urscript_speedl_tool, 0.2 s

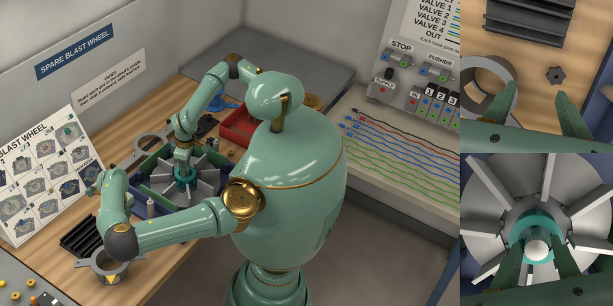R -89 1352 1346, 0 100 -2, -21 -1 -98, 39. L -278 1346 1069, -1 100 1, 57 -1 82, 54. Base. Camera 1438, 3 69 73, 100 -5 0

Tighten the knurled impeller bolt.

speedl(in_tool([-0.001, 0.000, 0.000, 0.00, 0.00, -2.23]), a=5) # right
rq_move(164) # right
speedl(in_tool([0.000, 0.000, 0.000, 0.00, 0.00, 0.00]), a=5) # left
rq_move(131) # left
set_base([0.000, 0.000, 0.00])
